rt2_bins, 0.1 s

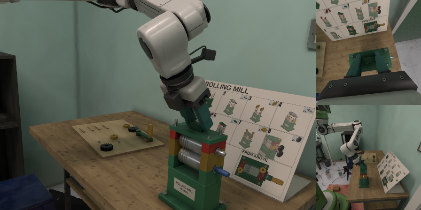R 161 -516 220, 19 -54 -82, -94 -33 0, 40. Base. Camera -355 -210 393, 91 -35 -23, -35 -93 4

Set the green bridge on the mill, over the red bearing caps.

0 128 128 128 128 128 128 107 128 128 128
